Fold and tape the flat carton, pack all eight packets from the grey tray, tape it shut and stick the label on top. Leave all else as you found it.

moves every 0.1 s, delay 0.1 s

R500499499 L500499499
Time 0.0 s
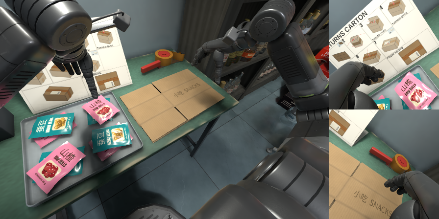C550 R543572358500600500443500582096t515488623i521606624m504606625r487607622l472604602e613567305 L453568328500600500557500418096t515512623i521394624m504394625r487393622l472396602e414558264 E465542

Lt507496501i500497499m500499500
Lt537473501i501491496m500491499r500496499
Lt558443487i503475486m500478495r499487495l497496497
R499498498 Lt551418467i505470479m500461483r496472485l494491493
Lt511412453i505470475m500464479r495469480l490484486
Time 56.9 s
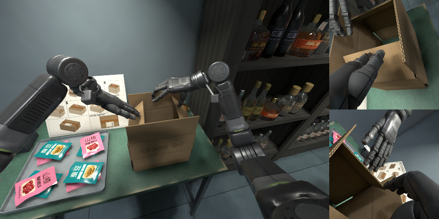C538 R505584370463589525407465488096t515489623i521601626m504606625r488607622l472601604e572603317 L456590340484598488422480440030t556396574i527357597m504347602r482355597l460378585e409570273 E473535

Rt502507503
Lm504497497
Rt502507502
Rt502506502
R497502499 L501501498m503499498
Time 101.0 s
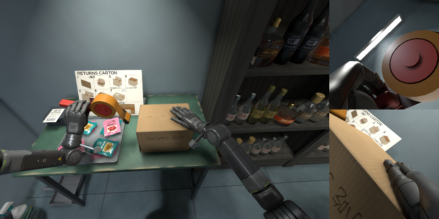C544 R522643367474589537449455573030t555604575i527644596m504654601r482645597l460622586e586623266 L412610371498502600481598498016t515472624i520441624m505440625r489440621l472440609e379575281 E502543

Ri499496505r500497503 L505522499499498493500
Rt502498501i499495505 L505521499498498493500
Ri499495505m500496504 L505519499498499494500
Rm500497504l501500500 L504515499499500495500
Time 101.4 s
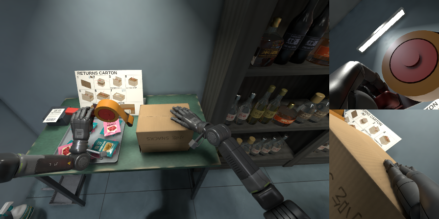C544 R522643367474589537449455573029t555604575i527643597m504653601r482645598l460622586e586623266 L414621371496504600490599496016t515472624i520441624m504440625r489440621l472440609e385584284 E502543

Rt501499501i499499501l500500499 L503509499
Rt504498501 L501502499500499498500
Rt505498501m500496505
Rt504498501l500501500
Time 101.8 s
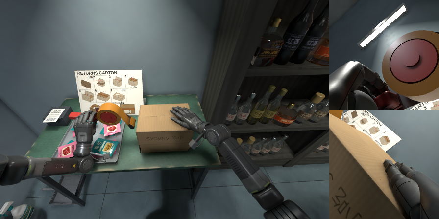C544 R522643367474589537449455573030t555604575i527644597m504653602r482645597l460622585e586623266 L414625370496505600493600495016t515472624i520441624m504440625r489440621l472440609e387586284 E502543

Rt502499501i499498502l500500501 L501498500
R502509498m500497504l500500501
Rt500499501l500499500
Rl500500499 L502498500
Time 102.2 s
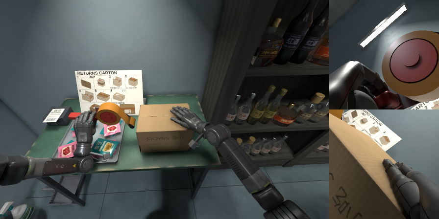C544 R522643367474589537449455573030t557603574i526644596m504654602r482645597l460623586e585623266 L414625371496505600493600495016t515472624i520441624m504440625r489440621l472440609e387586284 E502543

Rt500499501m500497503
Rm500498502 L502497500
Rt500499501i500497502m500497503 Le501497503
Rr500498503 L501498500
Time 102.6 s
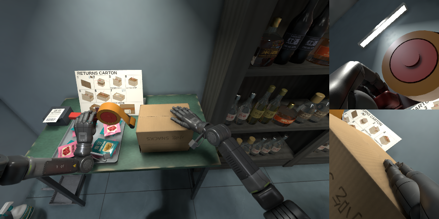C544 R522643367474589537449455573030t556604574i526644596m504654602r482645597l460623585e585623266 L414625371496505600493600495016t515472624i520441624m504440625r489440621l472440609e387586284 E502543

Ri500497503m500496504
Rt502499501i500499501
Rr500498502 L504499500
Ri500499502m500496504r500499501 L507499500
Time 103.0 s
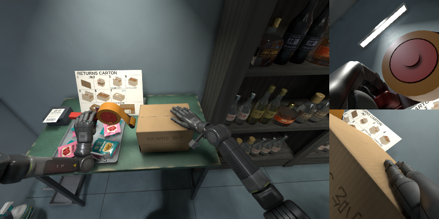C544 R522643367474589537449455573030t555604574i527643596m504654601r482645597l460623585e585623266 L414625371496505600493600495016t515472624i520441624m504440625r489440621l472440609e387586285 E502543

Rt501499501i500499502 L509499500500501499500
Rm501496505r500497503 L509499500
Ri500497504m501495506r500497503
Rt502499501
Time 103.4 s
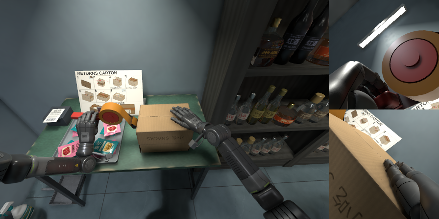C544 R522643367474589537449455573030t555604574i527644596m504654601r482645597l460623585e585623266 L418625371496505600493600495016t515472624i520441624m504440625r489440621l472440609e388586286 E502543

Rm500495505 L501499500
Rt500499501
Rt500499501
L502498499
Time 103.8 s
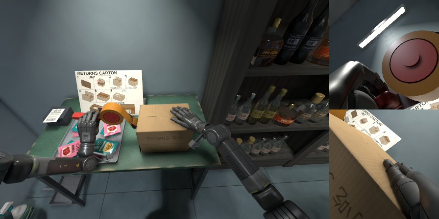C544 R522643367474589537449455573030t555604574i527644597m504653602r482645597l460623585e585623266 L418625371496505600493600495016t515472624i520441624m504440625r489440621l472440609e388586286 E502543

Rt500500501i500497503m501496505 L503498499
Rt500500501
Rr500497503 L502498500
Rt501499501 L503498500
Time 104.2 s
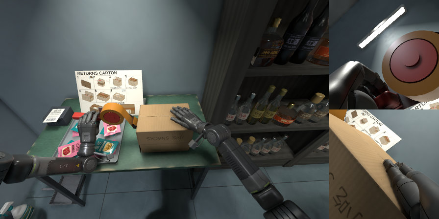C544 R522643367474589537449455573030t556604574i526644597m504654602r482645597l460623585e585623266 L418625371496504600493600495016t515472624i520441624m504440625r489440621l472440609e388586286 E502543

hold
Rt502498500 L503496500501500498500
Rt501499501r500497504 L502493500
Rm500495505r500497504 L502491500500500497500t508457478i500516494
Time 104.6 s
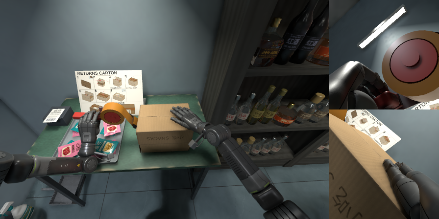C544 R522643367474589537449455573030t556604574i527643597m505654602r482645597l460623585e585623266 L419624371496504600494600496016t515472624i520441624m504440625r489440621l472440609e388586286 E502543

Rt500500501 L502490500500500497500
Rt500499501i500497504r500497503 L502490500500500497500
L503489500500500497500
L502489500500500497500
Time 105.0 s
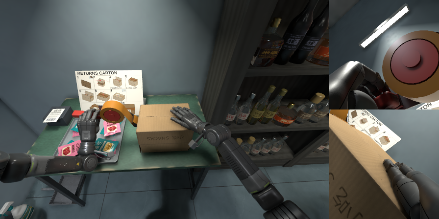C544 R522643367474589537449455573030t555604574i527644597m504653602r482645598l460623585e586623266 L419621371496504600497600496016t515472624i522442625m504440625r489439621l472440609e387585286 E502543

L502489500500500497500
Rt500500501 L502489499500500497500
Ri500496503 L503489499500500496500
L502490499
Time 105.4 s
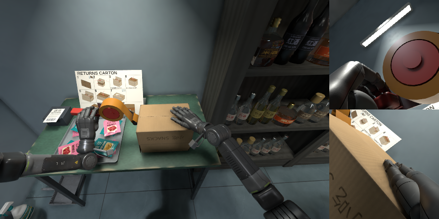C544 R522643367474589537449455573030t556604575i527643597m504653602r482645598l460623585e586623266 L419618371496504600499600496016t514472624i522442625m504440625r489439621l472439609e386583285 E502543

Ri501498502m501496505r501498503 L502490500500500496500
R502509498t501499500i501497503 L502492500
Ri501496504 Lt509456477r499506498
Rt500499500i501497503m501496505
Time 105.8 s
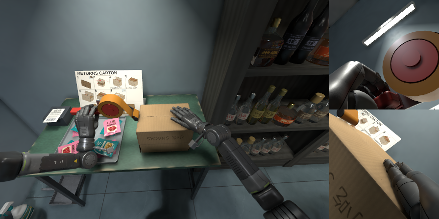C544 R522643367474589537449455573029t555604574i527643597m504654602r483645598l460623585e585623266 L419615371496505600502600496016t516472624i522442625m504440625r489440621l473440609e384582284 E502543

Rt500500501i500496504m500497504r500497503 L500498500
Rt502499501i500497503r500496503
Ri500497504m500496504r500497503 L500498500
Rt500499501r500498502 L495501499501500500500
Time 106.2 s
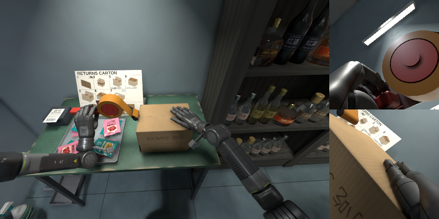C544 R522643367474589537449455573029t556604574i527643597m504654602r483645598l460623585e585623266 L419615371496504600502600496016t516472624i522441625m504440625r488440621l473441609e384581284 E502543

Ri500497504 L489505499501500501500
Rm500497503 L490512499501501502500
Rm500496504 L496517499500501502500
L501522499
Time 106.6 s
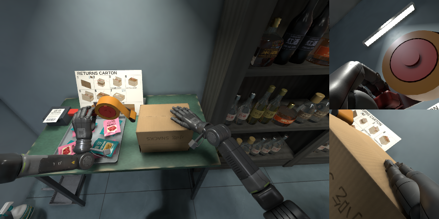C544 R522643367474589537449455573029t555604574i527643597m504654602r483645597l460623585e585623266 L416619371497503600499600497016t516472624i522441625m504440625r488440621l473441609e385584284 E502543

L503521500500499501500
L503513500
L502504500
hold
